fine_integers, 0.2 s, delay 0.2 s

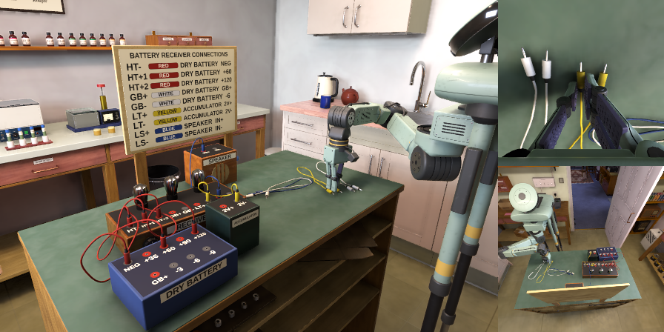R 494 119 18, 0 1 -100, 24 97 0, 10. Base. Camera -72 1071 482, 68 -64 -35, -68 -73 1
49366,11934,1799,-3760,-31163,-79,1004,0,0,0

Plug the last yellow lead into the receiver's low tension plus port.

50450,11800,8735,-3766,-31161,-82,0,0,-3,0
